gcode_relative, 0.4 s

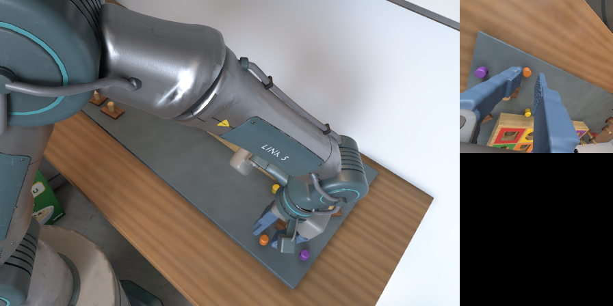R 333 -321 63, 0 26 -97, 4 97 26, 26. Base. Camera 17 -361 659, 58 24 -78, 48 -88 9

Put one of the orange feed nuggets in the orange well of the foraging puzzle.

G91 G1 X1.1 Y-1.6 Z-29.4 A0.0 B0.0 C-0.2 S26.1
